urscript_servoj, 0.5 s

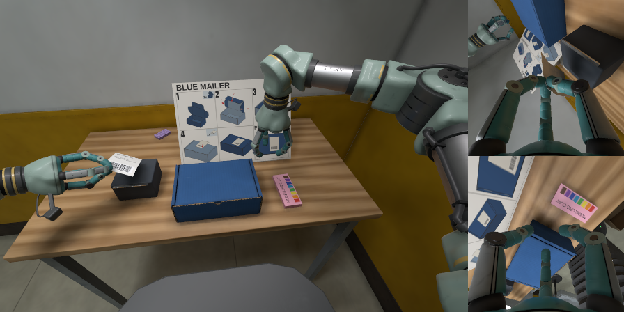R joints 102 31 -98 86 -115 106 21, 561 -167 929, 4 0 -100, -100 -1 -4, 48, tips 0 -32 147, 28 16 147, -28 16 147. L joints 38 73 -40 104 -61 48 107, 518 278 944, 47 -81 -34, -17 29 -94, 0, tips 0 9 145, 6 -4 144, -6 -4 144. Torso joints 278. Base. Camera 109 -8 1320, 74 -9 -67, -12 -99 0
servoj([1.7818, 0.5370, -1.7116, 1.5066, -2.0101, 1.8501, 0.3625]) # right
rq_move(169) # right
set_thumb([0.000, -0.032, 0.147]) # right
set_index([0.028, 0.016, 0.147]) # right
set_middle([-0.028, 0.016, 0.147]) # right
servoj([0.6694, 1.2657, -0.6941, 1.8191, -1.0636, 0.8343, 1.8745]) # left
rq_move(255) # left
set_thumb([0.000, 0.009, 0.145]) # left
set_index([0.006, -0.004, 0.144]) # left
set_middle([-0.006, -0.004, 0.144]) # left
set_torso([0.278])
set_base([0.000, 0.000, 0.0000])

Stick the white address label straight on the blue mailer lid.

set_index([0.027, 0.016, 0.147]) # right
servoj([0.6526, 1.2426, -0.7190, 1.9239, -1.0796, 0.6808, 2.0332]) # left
set_thumb([0.000, 0.003, 0.142]) # left
set_index([0.000, 0.001, 0.140]) # left
set_middle([0.001, 0.000, 0.140]) # left
set_base([0.000, 0.000, -0.0002])
